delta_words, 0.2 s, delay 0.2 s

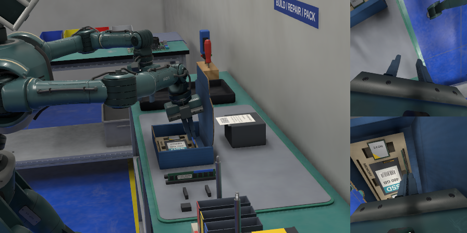R 14 625 1715, 20 98 7, 97 -20 12, 3. L -137 566 1966, -2 100 1, -88 -2 48, 42. Base. Camera 684, -2 31 95, 100 6 0

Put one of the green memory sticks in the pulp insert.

R right 3 down 8 away 2 tipnear 3 open 1 L right 0 B500500500
